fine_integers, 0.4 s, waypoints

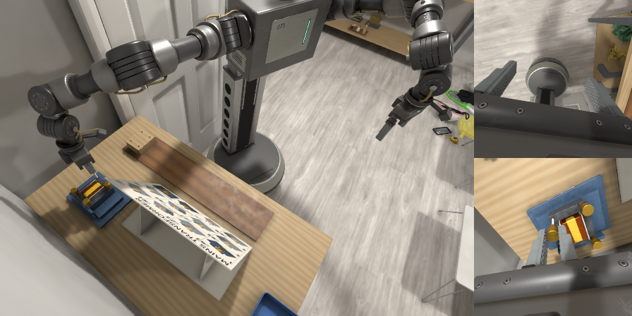R 149 -825 136, 0 0 -100, 99 16 0, 19. L 611 70 279, 0 0 -100, 0 -100 0, 110. Base. Camera 785 -710 901, -45 36 -82, 54 84 7
14866,-82534,13649,20349,23908,17,1852,61119,7025,27926,-31413,7,4,11000,0,0,0

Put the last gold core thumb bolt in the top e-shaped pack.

14916,-82564,13122,20347,23907,17,42,61124,7026,27924,-31417,6,2,11000,-11,1,3
